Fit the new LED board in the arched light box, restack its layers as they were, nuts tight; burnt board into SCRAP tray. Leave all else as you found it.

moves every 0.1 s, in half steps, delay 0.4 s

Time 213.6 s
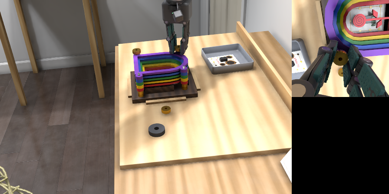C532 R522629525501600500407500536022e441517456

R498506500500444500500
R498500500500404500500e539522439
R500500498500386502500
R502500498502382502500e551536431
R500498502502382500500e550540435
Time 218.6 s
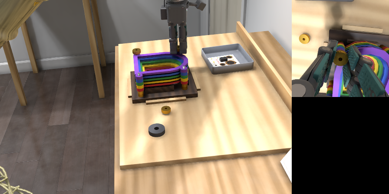C532 R522630525500600501476501403022e461534429

R498502500498620500500e451464570
R498502500498620500500
R498502500498606500500e456474566
R498502500498562500500
hold
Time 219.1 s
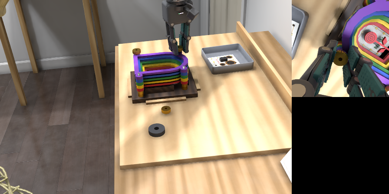C532 R522630525500600501402500479022e450523443

hold
R498502498498494502514
R498502500498480502500
R498502500498440500500
R498500500500402500500e541524441
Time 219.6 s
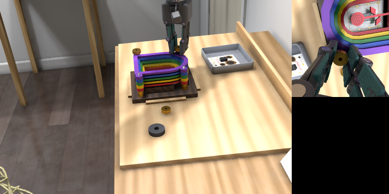C532 R522630525501600501408500539022e441517455

R500498500500386500500
R502498500500384500500e550538433
R500500502500382502500
R500500502500382502500
R500500500502382502500e542544448
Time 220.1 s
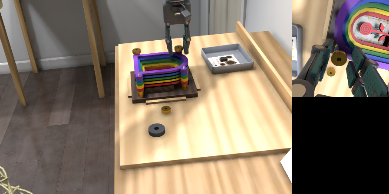C532 R521630525500600500401500488036e446520448

R498498502502382500500e542548446
R500500500500384500500
R500500500500388500500e536546463
R500498502500388500500
R498500500500388502500e531544470
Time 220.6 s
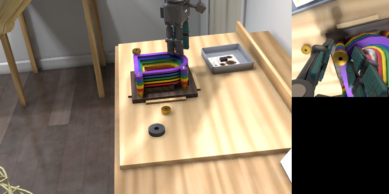C532 R521630525500600500465500406036e458530433

R498500500500388502500
R500500502500388500500e528544474
R500500502500390500500
R500500500500392500500e523540481
R500500500500392500500
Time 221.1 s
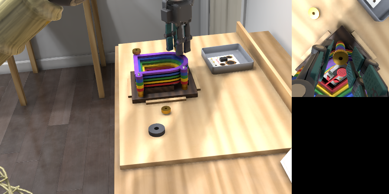C532 R521630525500600500564500423036e467542423

R498500500500394500500e518536485
R498498502500394500500
R500500502500394502500e518536488
R500500500500392500500
R500502500500392500500e516534490
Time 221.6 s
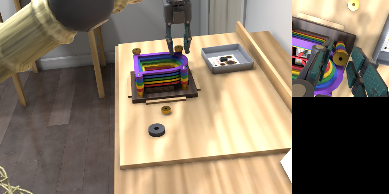C532 R522630525500600500599500515036e473553417

R498498500500394500500
R500500502500394500500e513530494
R500500502500394500477
R500500500500420500500
R500498500500458500500e506512499
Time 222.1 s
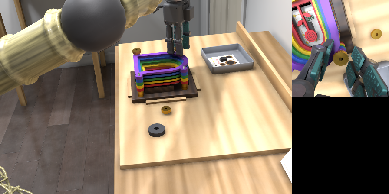C532 R521630525500600500541500591036e478562414

R498500500500516500500
R498500500500568500500e493486503
R498500500500598500500
R498500500500606500500e489474508
R498500500500608500500
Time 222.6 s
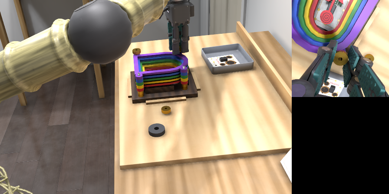C532 R522630525500600500477500597022e480567413

R498500500500608500500e486468510
R498500500500610500500e486470510
R498500500500612500500
R498500500500610500500e484466514
R498500500500610500500
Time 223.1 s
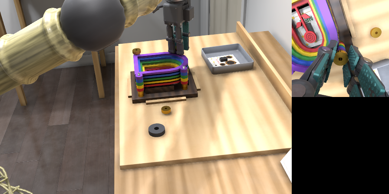C532 R522630525500600500562500579022e477561414

R498500500500612500500e482464515
R498500500500612500500
R498500500500610500500e479462521
R498500500498612500500
R498500500498614500500e474460526
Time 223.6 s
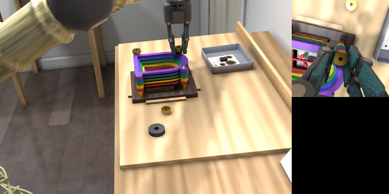C532 R522630525500600500599500489022e473552417

R498500500500614500500
R498500500500614500500e469456532
R498502500498616500500
R498502500498618500500e464454541
R498502500498620500500
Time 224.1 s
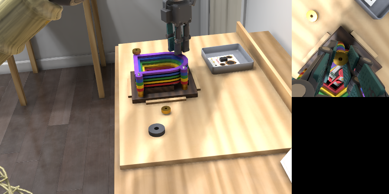C532 R522630525500600500541500409022e467542423

R498502500498620500500e458456552
R498502500498620500500
R498502500498622500500e454458562
R498502500498622500500
R498502500498620500500e451466572
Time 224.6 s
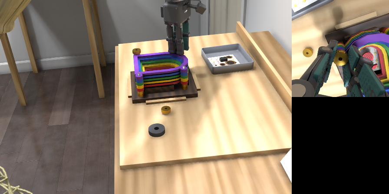C532 R522630525500600501438501421022e458530433

R498502500498608500500
R498502500498566500500
hold
hold
R498502498498498500514
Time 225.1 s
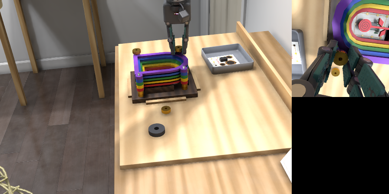C532 R522630525500600501402500521022e446520449

R498502498498494500500
R498502500498482502500
R498500502500442502500e528516464
R500500500500404500500e544526438
R500498498500386500500
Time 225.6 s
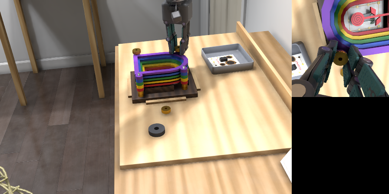C532 R522630525500600500408500538027e442517454

R500498500500382500500e548538436
R499500504500382500500
R500500500500382502500e547544442
R500500500502384502500
R500500500502384502500e542548452
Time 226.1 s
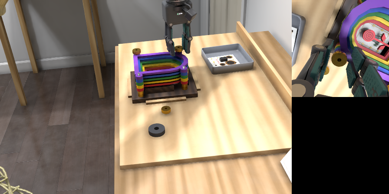C532 R521630525500600500406500467036e449522444

R500500502500384500500
R500500502500386500500e534546463
R498498500500388500500
R500500500500390500500e529544470
R500500502500388500500
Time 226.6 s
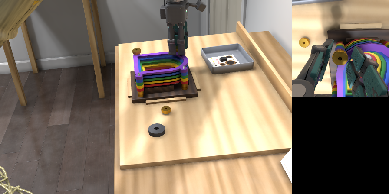C532 R521630525500600500486500401036e461534429

R500500502500388502500e526542476
R498498500500390502500
R500500500500392500500e523540481
R500500502500394500500
R500500500500394500500e518536485
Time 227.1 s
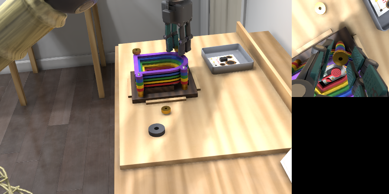C532 R522630525500600500579500439036e469545421

R498500500500392500500
R498500500500394500500e516534488
R500500500500394500500
R500500502500392500500e515532492
R500498502500394500500
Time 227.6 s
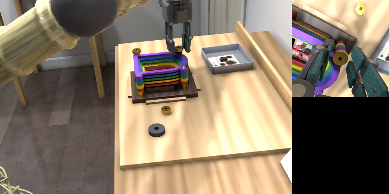C532 R522630525500600500594500534036e475555416

R500500500500394502500e513530494
R498500500500394502477
R500500502500420500500e509522495
R500498502500458498500
R498500500500514500500
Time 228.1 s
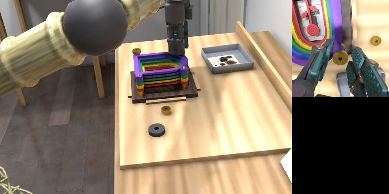C532 R522630525500600500523500597036e478563414

R498500500500568500500e493484503
R498500500500598500500
R498500500500606500500e489474506
R498500500500608500500
R498500500500608500500e488470510
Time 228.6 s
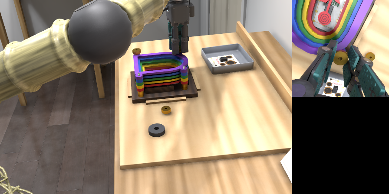C532 R522630525500600500489500599023e480567413

R498500500498608500500
R498500500498610500500e486470512
R498500500500612500500
R498500500500610500500
R498500500500610500500e481464517
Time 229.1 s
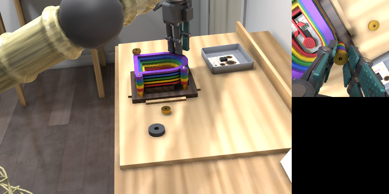C532 R522630525500600500576500565022e477560414

R498500500498610500500
R498500500498610500500e479464521
R498502500500612500500
R498502500500614500500e476460525
R498502500500614500500
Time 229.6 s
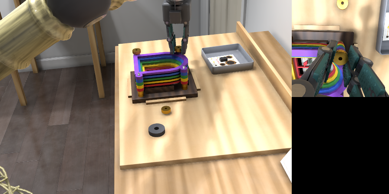C532 R522630525500600500595500469022e472551418

R498502500500614500500e471456532
R498502500498614500500
R498502500498616500500e466458539
R498502500500616500500
R498502500500618500500e460456549
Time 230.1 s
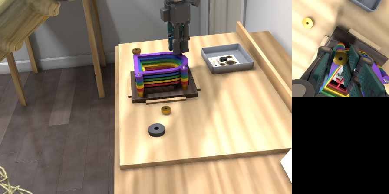C532 R522630525501600500521500402022e466540424

R498502500498620500500
R498502500498620500500e455458560
R498502500498620500500
R498504500498620500500e451464570
R498504500498612500500
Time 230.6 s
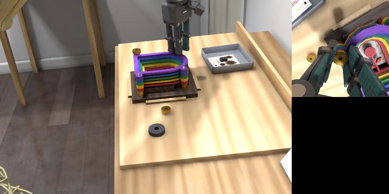C532 R522630525500600501423501436022e456529434

R498502500498572500500
hold
hold
R498502498
R498502498498498500513
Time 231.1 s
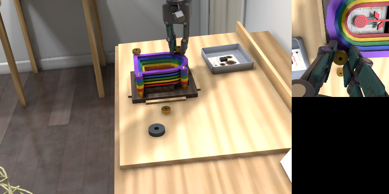C532 R522630525500600501406500534022e444519451

R498502500498494500500
R498502500498482500500e512506488
R498500500500442502500
R500500500500404502500e543528442
R502500500500386500500
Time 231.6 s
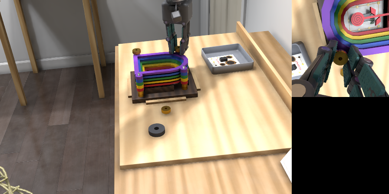C532 R522630525500600500408500538029e442518453

R500500500500382500500e548538436
R498498502502382500500
R500500500502382502500e545546444
R500500500500384502500e542548452
R500500502500384500500
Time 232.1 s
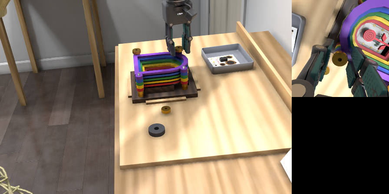C532 R522630525500600500406500467035e450523443

R500498502500386500500e536544461
R498498500500386500500
R500500500500388500500e533546466
R500500502500388500500
R500500502500388502500e528544476
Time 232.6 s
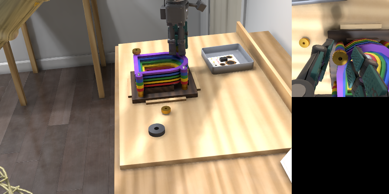C532 R521630525500600500486500401035e461534429

R498500500500388502500
R500500500500390500500e523540479
R500500502500392500500
R500500500500394500500e520538485
R498500502500394500500
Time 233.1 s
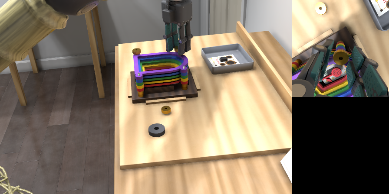C532 R521630525500600500579500439035e470546421

R498500500500392500500e518536488
R500498502500392500500
R500500500500394502500e516534490
R500500500500394500500
R500500500500394500500e513530492
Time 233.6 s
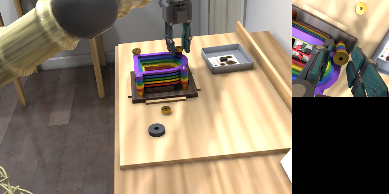C532 R521630525500600500594500534035e475556416

R498498502500394500500
R498500502500394500477e513530496
R500500502500420500500
R500502500500458500500
R500500500500516500500
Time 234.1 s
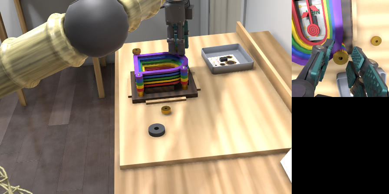C532 R522630525500600500523500597035e479564413

R500500500500568500500e493484503
R500500500500598500500
R498500500500604500500e489474506
R498500500500606500500
R498500500500608500500e489472508
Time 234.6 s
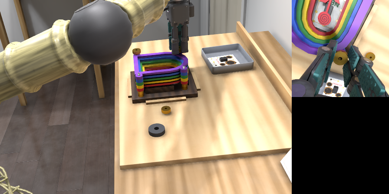C532 R522630525500600500490500599023e480568413

R498500500500608500500
R498500500500608500500e486470510
R498500500498610500500
R498500500498610500500e484468514
R498500500500610500500
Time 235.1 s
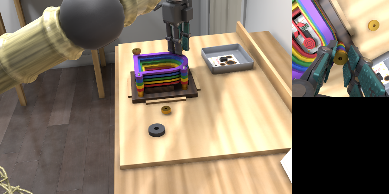C532 R522630525500600500577500564023e477561414

R498500500500610500500e479462517
R498500500498608500500
R498500500498608500500e479462521
R498500500498610500500
R498502500500610500500e474460526
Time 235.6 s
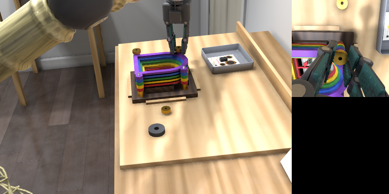C532 R522630525500600501595500468023e473552417

R498502500498612500500
R498502500498614500500e469458532
R498502500498614500500
R498502500498614500500e466456541
R498502500498618500500
